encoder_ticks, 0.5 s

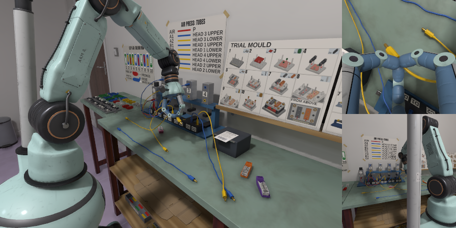R joints -7 13 108 -24 64 -62, 389 -41 152, -15 -37 -92, 11 91 -39, 1, tips 0 -7 130, 8 4 132, -9 4 132. Torso joints 202. Base. Camera -111 -610 438, 60 73 -34, 77 -64 -2
1969,2190,3271,1770,2777,1348,1,0,-7,130,8,4,132,-9,4,132,202,0,0,2048

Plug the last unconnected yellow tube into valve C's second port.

2009,2033,3314,1994,2674,1276,0,0,-2,127,-5,-3,122,4,-2,122,202,0,0,2048
